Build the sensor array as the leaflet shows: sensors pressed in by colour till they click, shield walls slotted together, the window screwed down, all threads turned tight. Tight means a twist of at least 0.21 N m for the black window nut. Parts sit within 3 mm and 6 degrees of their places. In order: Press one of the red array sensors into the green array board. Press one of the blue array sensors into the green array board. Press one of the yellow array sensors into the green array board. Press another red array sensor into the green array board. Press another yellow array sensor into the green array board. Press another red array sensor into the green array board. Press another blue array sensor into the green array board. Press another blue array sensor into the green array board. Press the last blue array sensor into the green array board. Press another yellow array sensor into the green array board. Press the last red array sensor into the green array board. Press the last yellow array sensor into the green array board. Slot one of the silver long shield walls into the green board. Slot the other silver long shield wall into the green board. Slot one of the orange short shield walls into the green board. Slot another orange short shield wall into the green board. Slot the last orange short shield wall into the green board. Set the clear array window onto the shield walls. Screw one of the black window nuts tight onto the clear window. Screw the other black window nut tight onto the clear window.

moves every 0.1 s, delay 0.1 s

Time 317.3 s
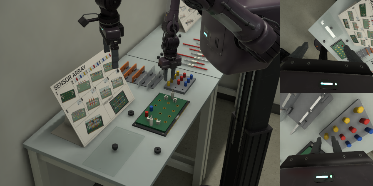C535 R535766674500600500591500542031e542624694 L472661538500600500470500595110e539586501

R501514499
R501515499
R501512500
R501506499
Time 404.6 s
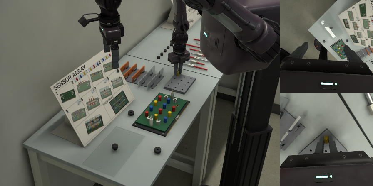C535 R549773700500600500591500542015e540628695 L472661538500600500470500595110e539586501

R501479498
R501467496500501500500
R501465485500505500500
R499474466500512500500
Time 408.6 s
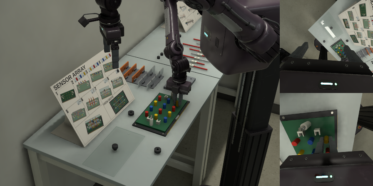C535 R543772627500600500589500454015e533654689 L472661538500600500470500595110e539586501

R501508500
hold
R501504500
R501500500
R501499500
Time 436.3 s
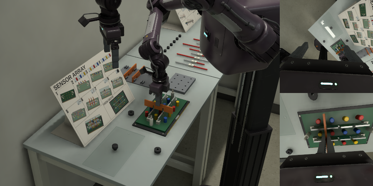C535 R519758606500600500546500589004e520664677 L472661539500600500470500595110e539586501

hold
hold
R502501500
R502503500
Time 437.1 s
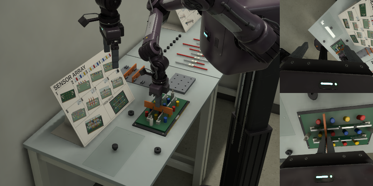C535 R519760606500600500546500589004e520665677 L472661538500600500470500595110e539586501

R501504500
R501504500
R501504499
R501505499
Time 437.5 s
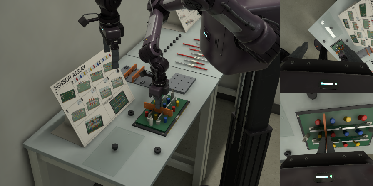C535 R519763606500600500546500589004e520666676 L472661538500600500470500595110e539586501

R501505499
R501504499
R501504499
R502504500
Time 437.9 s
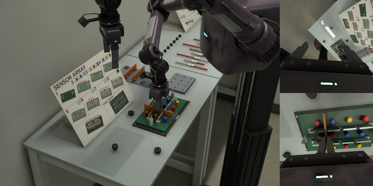C535 R519765606500600500546500589004e521667676 L472661538500600500470500595110e539586501

R502504500
R501504500
R501504499
R501503499
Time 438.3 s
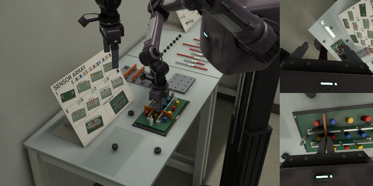C535 R519767606500600500546500589004e521668676 L472661538500600500470500595110e539586501

hold
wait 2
R502500500500500500510
R501500500500500500508
hold
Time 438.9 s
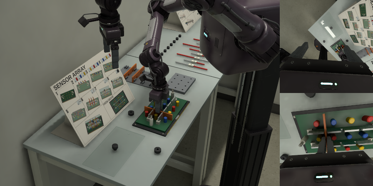C535 R519768606500600500546500589004e521668676 L472661538500600500470500595110e539586501

R501499499
hold
hold
R500495502500501501500
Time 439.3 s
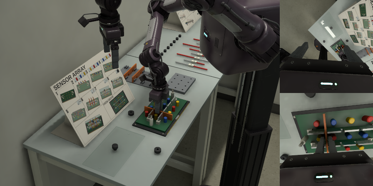C535 R519768606500600500546500589012e521668676 L472661538500600500470500595110e539586501

R499488507500503501500
R495487519500508500500
R489492534500515500500
R485497545500520500500
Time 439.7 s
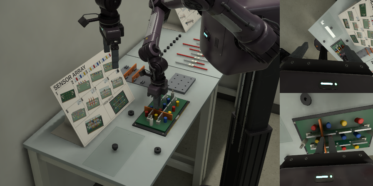C535 R516764615500600500557500582012e524660682 L472661538500600500470500595110e539586501

R485499548500522500500
R485499548500522500500
R484499548500522500500
R484499547500522500500
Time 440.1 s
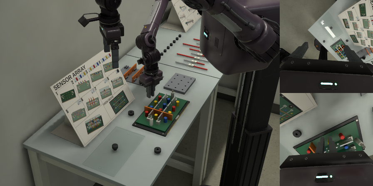C535 R508764636500600500581500558012e531646690 L472661539500600500470500595110e539586501

R484499547500522500500
R485499548500521500500
R485499548500521500500
R484499548500522500500
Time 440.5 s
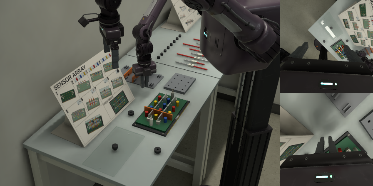C535 R501764657500600500596500529012e535637693 L472661538500600500470500595110e539586501

R484499548501522500500
R485499548501522500500
R485499547500522501500
R484499548500522501500
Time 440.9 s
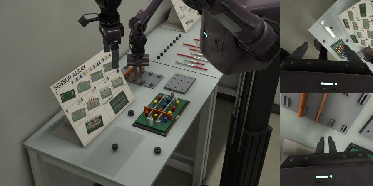C535 R493764679500600500600500495012e537634694 L472661538500600500470500595110e539586501

R485499548500521500500
R485500546500521500500
R485502544501521500500
R489505535501516500500
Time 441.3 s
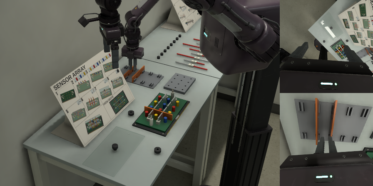C535 R486764700500600500593500463012e535638693 L472661538500600500470500595110e539586501

R494509521500509500500
R498508509500504501500
R501503502501502501500
hold
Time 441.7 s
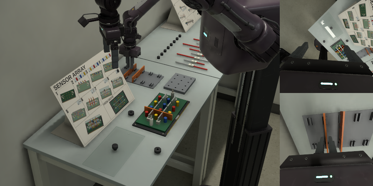C535 R483768706500600500589500454012e534642692 L472661538500600500470500595110e539586501

hold
hold
hold
R501506500
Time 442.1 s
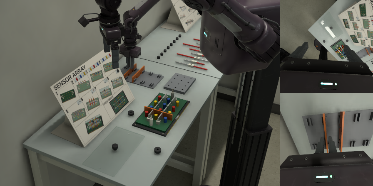C535 R484768706500600500589500454012e534642692 L472661538500600500470500595110e539586501

R500512499
R501509499
hold
hold
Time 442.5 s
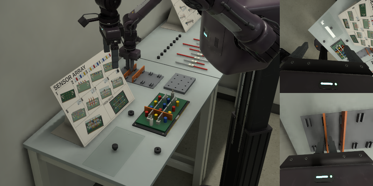C535 R483772706500600500589500454012e532645691 L472661538500600500470500595110e539586501

hold
hold
R501498499500500500488
hold
